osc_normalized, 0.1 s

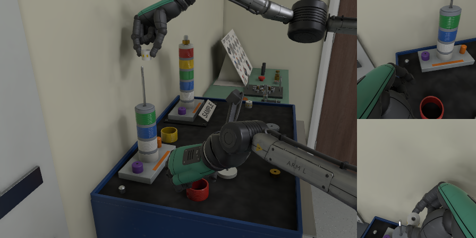R 688 27 298, 3 49 -87, 100 -6 0, 10, tips 15 28 124, 15 61 125, 7 45 62, -10 43 56, -22 41 51. L 542 177 65, 5 -50 -86, -100 -10 0, 49, tips 15 -3 125, 15 -90 126, 6 -44 74, -10 -40 66, -21 -39 60. Base. Camera 399 733 461, 26 -87 -41, -96 -28 -3

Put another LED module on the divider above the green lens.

[0.003, 0.033, -0.001, 0.000, 0.000, 0.000, 1.00, 0.000, 0.000, 0.000, 0.000, 0.000, 0.000, 0.000, 0.000, 0.000, 0.000, 0.000, 0.000, 0.000, 0.000, 0.000, 0.000, 0.000, 0.000, 0.000, 0.000, 0.000, -0.02, 0.000, 0.000, 0.000, 0.000, 0.000, 0.000, 0.000, 0.000, 0.000, 0.000, 0.000, 0.000, 0.000, 0.000, 0.000, 0.000, 0.000, 0.000]
